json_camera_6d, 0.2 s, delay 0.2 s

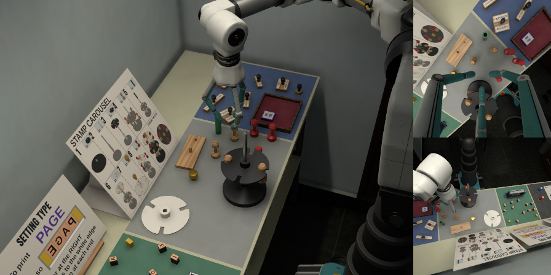R 64 -50 1452, 4 72 70, 99 8 -14, 40, tips 0 -26 199, 23 13 199, -23 13 199. Base. Camera 1140, -4 -71 -70
{"arm": {"position": [0.064, -0.050, 1.452], "rotation": [0.155, -0.693, 0.704, 0.987, 0.079, -0.139], "gripper": 0.040, "thumb": [0.000, -0.026, 0.199], "index": [0.023, 0.013, 0.199], "middle": [-0.023, 0.013, 0.199]}, "base": [0.000, 0.000, 0.000]}

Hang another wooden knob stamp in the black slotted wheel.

{"arm": {"position": [0.084, -0.062, 1.552], "rotation": [-0.207, -0.681, 0.703, 0.977, -0.177, 0.116], "gripper": 0.040, "thumb": [0.000, -0.026, 0.199], "index": [0.023, 0.013, 0.199], "middle": [-0.024, 0.013, 0.199]}, "base": [0.000, 0.000, 0.000]}
